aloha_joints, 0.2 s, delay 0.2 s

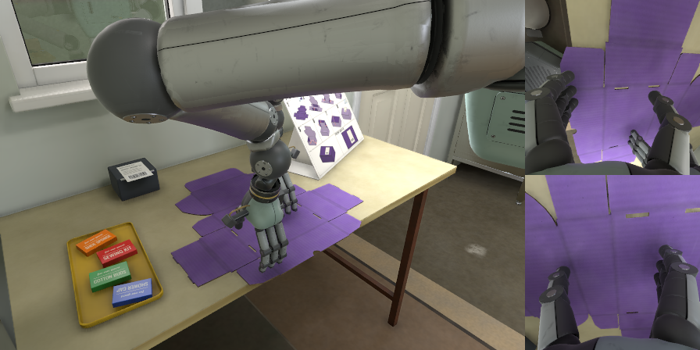R joints 86 -1 -124 61 -58 12 -12, 583 -20 32, -1 -1 -100, -98 20 1, 126, tips 0 -75 145, 23 74 147, 0 74 147, -23 74 147. L joints 84 40 -116 114 -57 -29 -32, 468 172 49, 24 -4 -97, 95 -20 24, 109, tips 0 65 145, 23 -62 147, 0 -62 147, -23 -62 147. Torso joints 768. Base. Camera 35 621 544, 59 -66 -46, -75 -66 -2
[1.461, 0.691, -2.025, 1.995, -0.995, -0.506, -0.563, 0.87, 0.000, 0.065, 0.145, 0.023, -0.062, 0.147, 0.000, -0.062, 0.147, -0.023, -0.062, 0.147, 1.504, -0.010, -2.162, 1.069, -1.018, 0.215, -0.213, 1.00, 0.000, -0.075, 0.145, 0.023, 0.074, 0.147, 0.000, 0.074, 0.147, -0.023, 0.074, 0.147, 0.768, 0.000, 0.000, 0.000]

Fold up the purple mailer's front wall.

[1.384, 0.681, -2.063, 2.196, -0.954, -0.859, -0.438, 0.73, 0.000, 0.055, 0.145, 0.023, -0.055, 0.147, 0.000, -0.055, 0.147, -0.023, -0.055, 0.147, 1.495, -0.040, -2.166, 1.021, -1.014, 0.224, -0.223, 1.00, 0.000, -0.076, 0.145, 0.023, 0.074, 0.147, 0.000, 0.074, 0.147, -0.023, 0.074, 0.147, 0.768, 0.000, 0.000, 0.000]
